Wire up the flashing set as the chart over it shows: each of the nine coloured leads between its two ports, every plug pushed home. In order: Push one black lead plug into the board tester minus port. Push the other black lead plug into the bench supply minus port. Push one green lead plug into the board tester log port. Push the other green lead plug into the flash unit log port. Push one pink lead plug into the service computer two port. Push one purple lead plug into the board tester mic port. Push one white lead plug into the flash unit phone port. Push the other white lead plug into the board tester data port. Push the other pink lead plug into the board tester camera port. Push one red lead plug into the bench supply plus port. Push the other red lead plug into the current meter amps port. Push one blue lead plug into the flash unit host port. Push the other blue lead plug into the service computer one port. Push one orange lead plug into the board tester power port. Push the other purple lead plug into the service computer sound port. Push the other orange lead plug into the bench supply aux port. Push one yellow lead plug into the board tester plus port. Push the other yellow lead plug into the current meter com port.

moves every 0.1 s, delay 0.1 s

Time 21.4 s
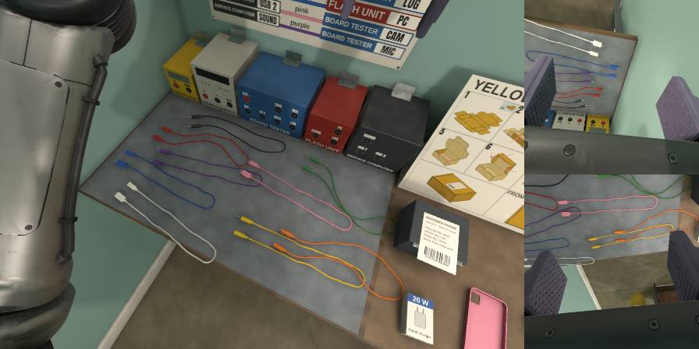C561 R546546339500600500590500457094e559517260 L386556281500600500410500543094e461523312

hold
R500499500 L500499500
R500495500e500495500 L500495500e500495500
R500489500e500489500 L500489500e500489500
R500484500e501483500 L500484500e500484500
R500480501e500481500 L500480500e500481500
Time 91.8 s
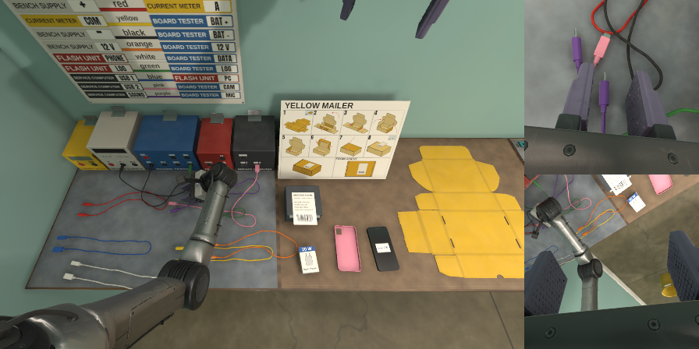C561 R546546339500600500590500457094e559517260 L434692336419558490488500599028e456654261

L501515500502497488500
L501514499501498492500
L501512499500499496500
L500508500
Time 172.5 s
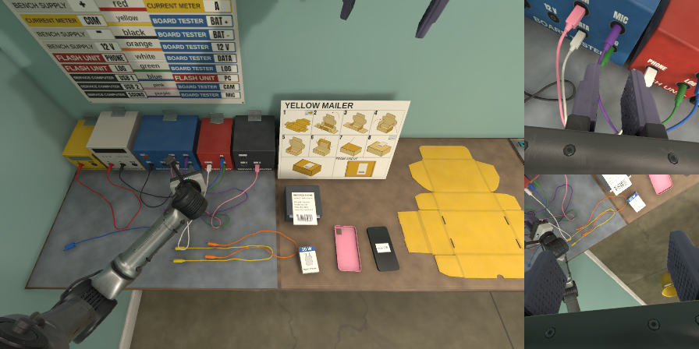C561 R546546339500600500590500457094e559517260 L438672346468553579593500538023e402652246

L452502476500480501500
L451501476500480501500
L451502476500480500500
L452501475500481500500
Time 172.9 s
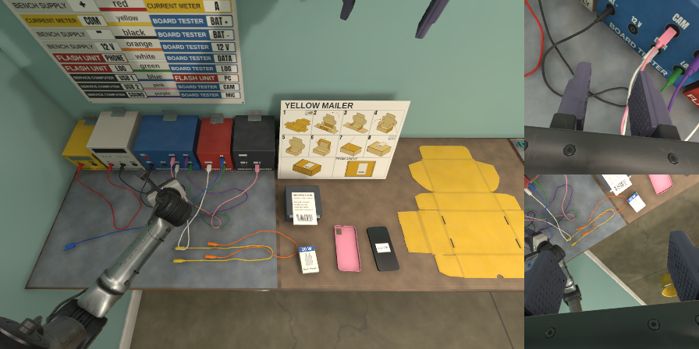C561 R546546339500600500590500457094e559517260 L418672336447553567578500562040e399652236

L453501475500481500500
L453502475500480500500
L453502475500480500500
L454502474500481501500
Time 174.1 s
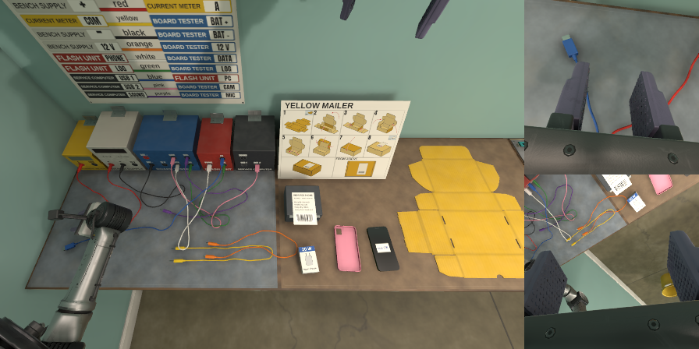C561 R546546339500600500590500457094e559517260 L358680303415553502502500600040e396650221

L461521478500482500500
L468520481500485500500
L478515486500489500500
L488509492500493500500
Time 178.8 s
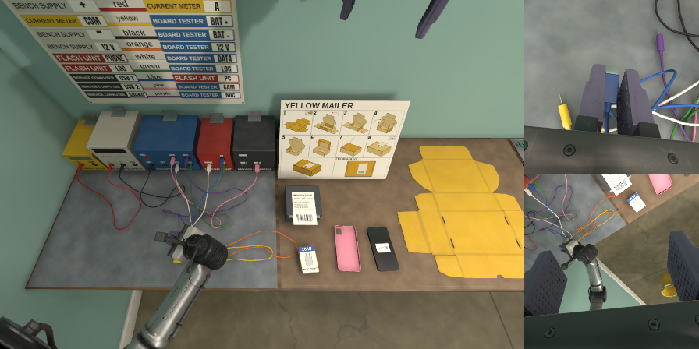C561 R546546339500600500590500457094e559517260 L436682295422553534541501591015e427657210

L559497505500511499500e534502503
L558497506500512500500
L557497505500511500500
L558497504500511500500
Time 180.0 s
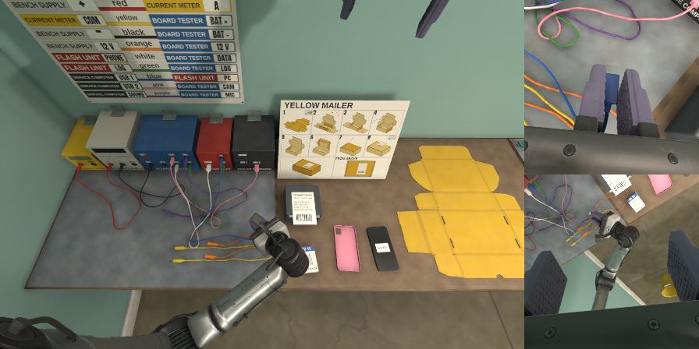C561 R546546339500600500590500457094e559517260 L497676311454554570584501554015e453659231

L486496550500520499500
L485497551500520499500
L485499551500520499500
L485502551500520500500
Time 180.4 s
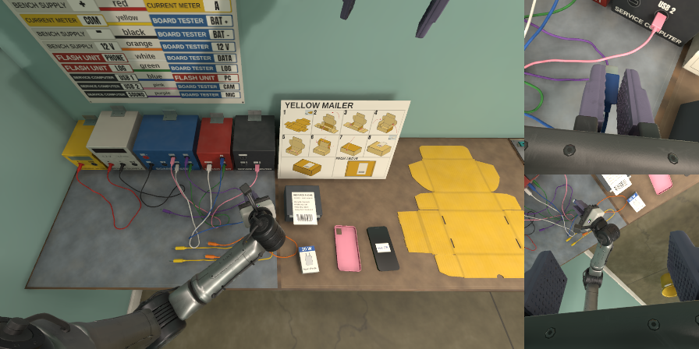C561 R546546339500600500590500457094e559517260 L492675330473554580595501531015e443660241

L485513549500518500500
L486525546500516499500
L490532538500513499500
L494532530500509499500
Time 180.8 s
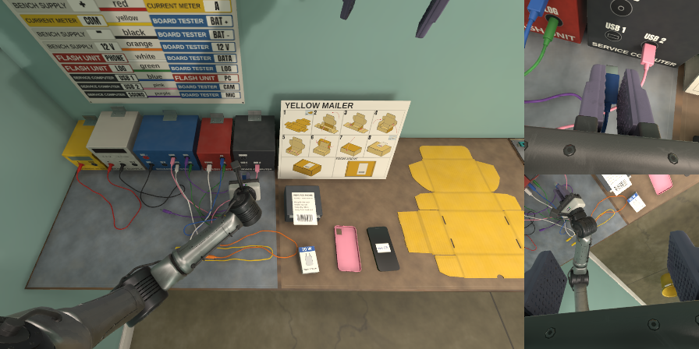C561 R546546339500600500590500457094e559517260 L487682350494554584600501507015e430657255

L498521523499505500500
L500509518
L500503511
L499501504
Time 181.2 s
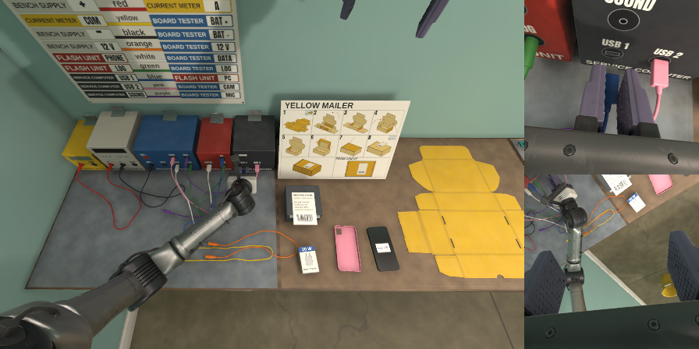C561 R546546339500600500590500457094e559517260 L486689359499554584600501501015e429655263

hold
hold
hold
L500500503501501499500
L500500506
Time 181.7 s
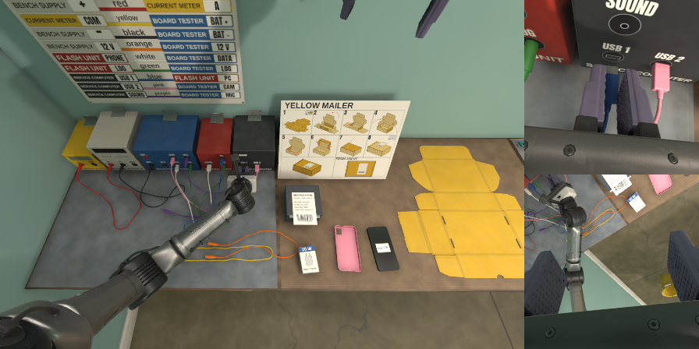C561 R546546339500600500590500457094e559517260 L486690360499554584600501501015e429655263

L499499508
L500498509
L500498509
L500497510
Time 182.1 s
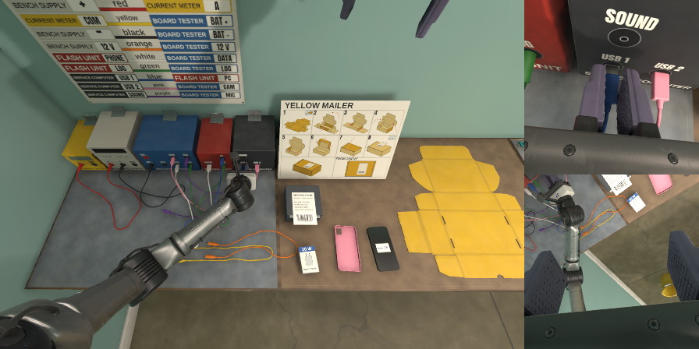C561 R546546339500600500590500457094e559517260 L486689363500554584600500500015e429654266

L500496513
L500495515
hold
hold
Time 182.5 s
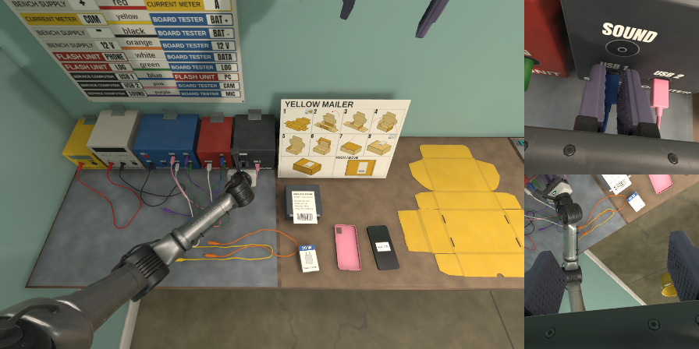C561 R546546339500600500590500457094e559517260 L486689365500555583600500500015e430653268

L500496507
L500497503
L500498500
L500500498
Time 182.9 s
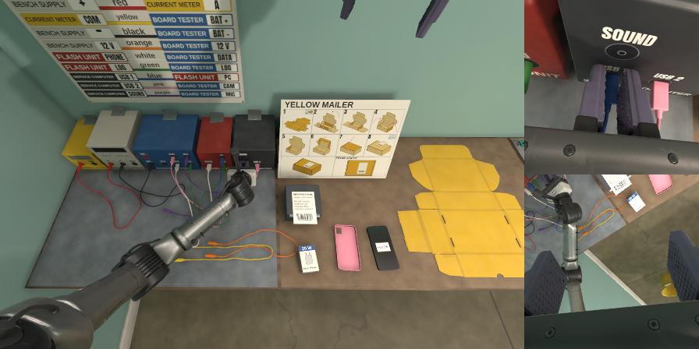C561 R546546339500600500590500457094e559517260 L486689365500555584600500500015e430653268

L500500497
hold
hold
L500500497500500500512
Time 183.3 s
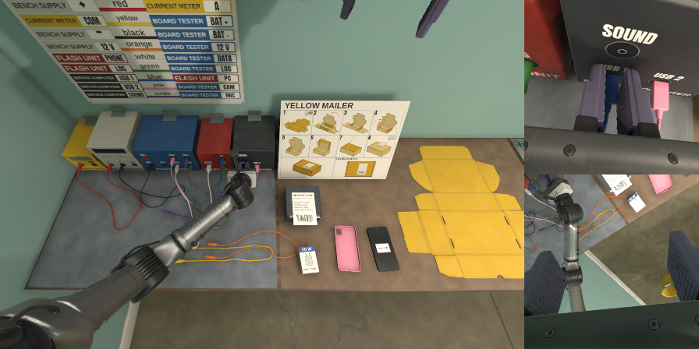C561 R546546339500600500590500457094e559517260 L486690364500554584600500500015e430653267

hold
hold
L500500498500500500500
L500499499
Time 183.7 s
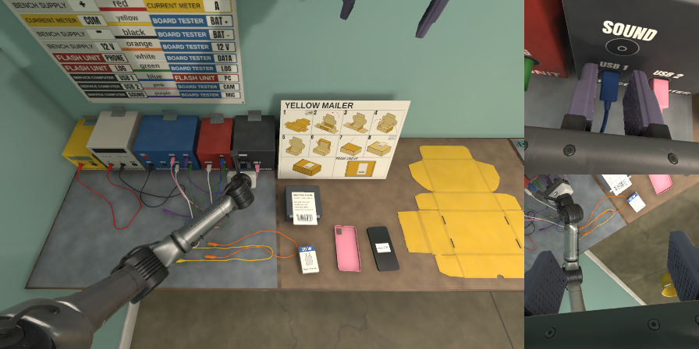C561 R546546339500600500590500457094e559517260 L486689364500553584600500500027e430653266

L499494496
L498487490500499500500
L495477481500494500500e497505484
L492470473500489500500e502508478
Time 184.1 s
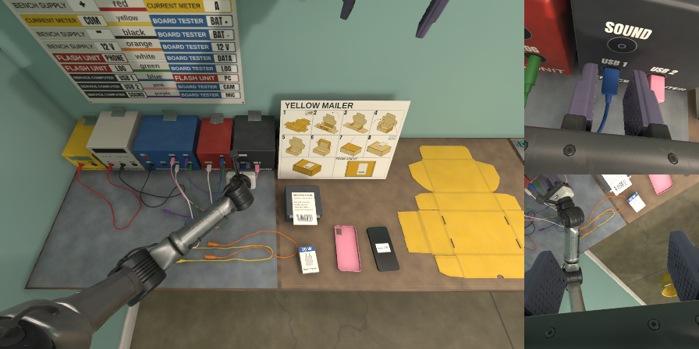C561 R546546339500600500590500457094e559517260 L485685361499553585600500501027e428654265

L490471468500485500500
L487476468500482500513
L486483468500481500500
L487489467500480500500
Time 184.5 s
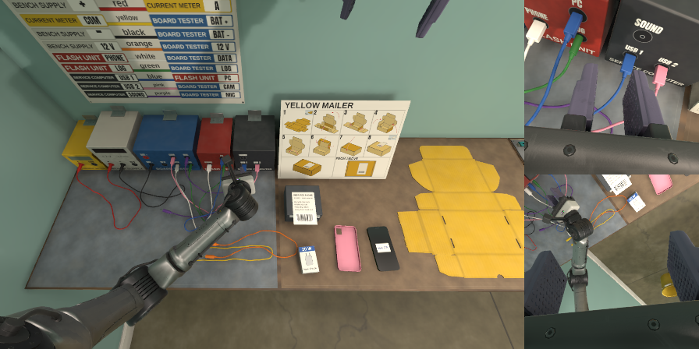C561 R546546339500600500590500457094e559517260 L481674348481554582597499523027e430657255

L486496466500480501500
L486500466500480501500
L486502466500481501500
L486502465500481500500
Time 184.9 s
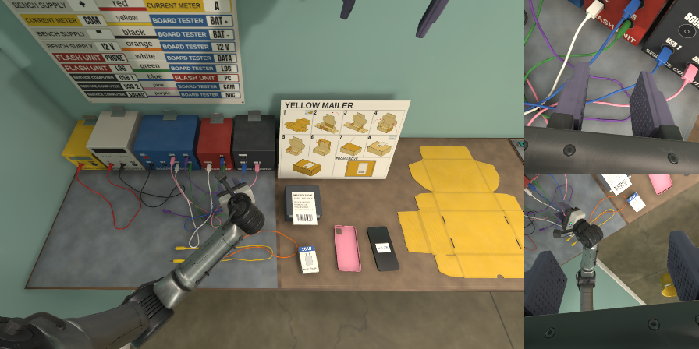C561 R546546339500600500590500457094e559517260 L475672334459553574587500549040e435659245

L487503465500481500500
L487506465500480500500
L487509465500480501500
L487511465500480501500e520498470
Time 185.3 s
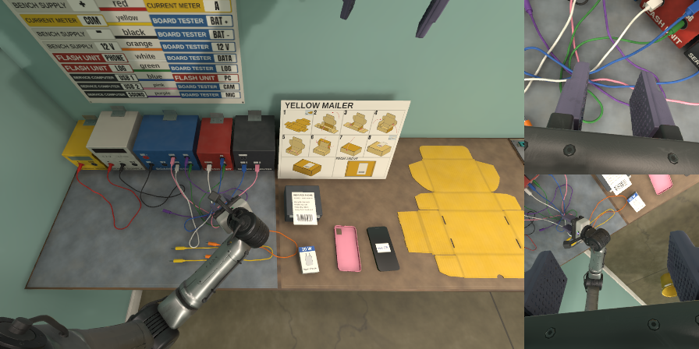C561 R546546339500600500590500457094e559517260 L469674319440554560571499571040e439660235

L488515466500481500500e525497466
L489520466500481500500e521496470
L489524467500481501500
L489526469500482501500
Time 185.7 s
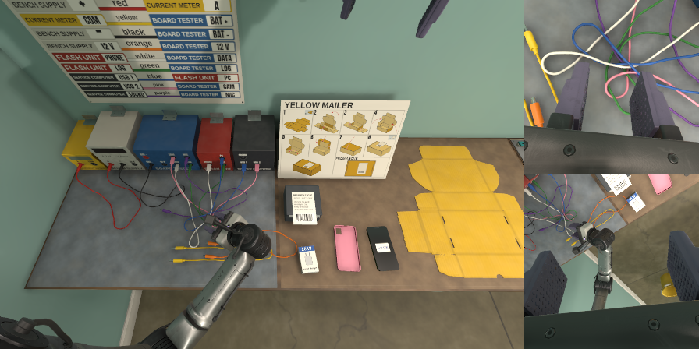C561 R546546339500600500590500457094e559517260 L463683303424553538545500589040e449659220

L492523476499486500500
L495517484499491500500
L497508493500496500500
L499503498
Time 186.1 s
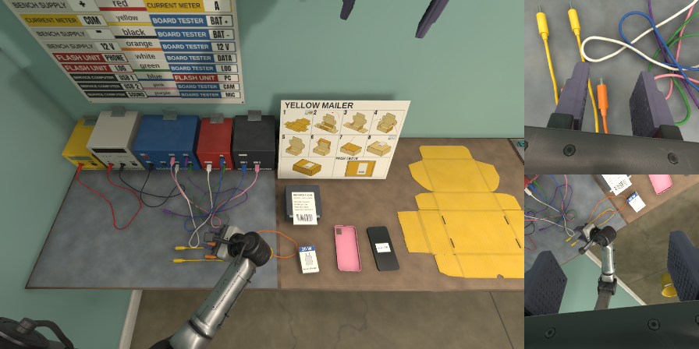C561 R546546339500600500590500457094e559517260 L461690296420553527532500595040e451658217

hold
hold
L501505501500499500485
L501510501
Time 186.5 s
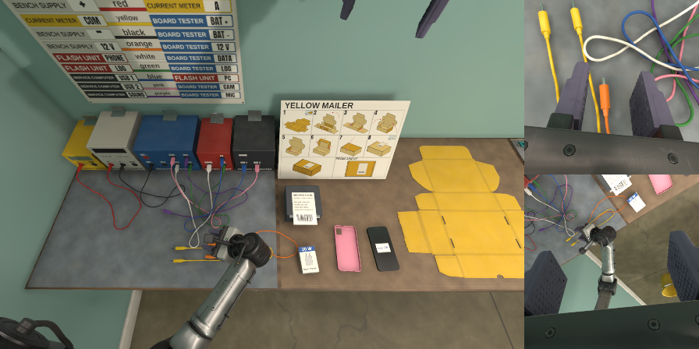C561 R546546339500600500590500457094e559517260 L461690295420553527532500595040e451658216

L501514501
L500515501
L500514500
L500510500
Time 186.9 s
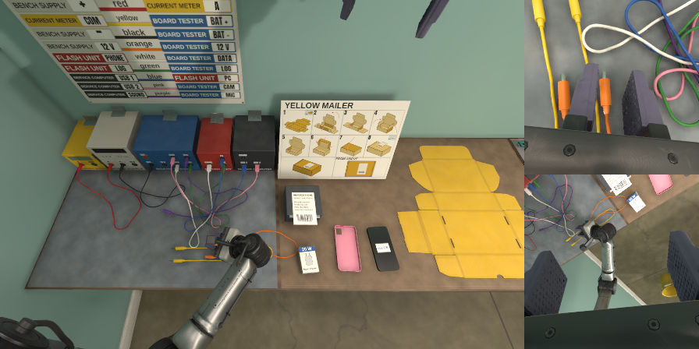C561 R546546339500600500590500457094e559517260 L461696296419553526531500595025e452658218

L501506503
L501502507
L501500510
L502499510
